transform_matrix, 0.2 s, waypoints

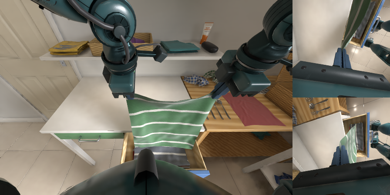R 363 -223 1185, 28 0 -96, -96 -1 -28, 2. L 359 51 1185, 28 -1 -96, -96 -2 -28, 2. Base. Head 0 43. Camera 112 0 1403, 73 0 -68, 0 -100 0
right matrix: 0.009 -0.961 0.275 0.363 -1.000 -0.009 0.000 -0.223 0.003 -0.275 -0.961 1.185; gripper: 0.002
left matrix: 0.018 -0.960 0.280 0.359 -1.000 -0.022 -0.008 0.051 0.014 -0.280 -0.960 1.185; gripper: 0.002
base: 0.000 0.000 0.000
head: 0.000 0.750

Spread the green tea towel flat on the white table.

right matrix: 0.007 -0.961 0.276 0.363 -1.000 -0.008 -0.003 -0.224 0.006 -0.276 -0.961 1.185; gripper: 0.000
left matrix: 0.017 -0.960 0.280 0.359 -1.000 -0.021 -0.010 0.051 0.015 -0.280 -0.960 1.186; gripper: 0.000
head: 0.002 0.748
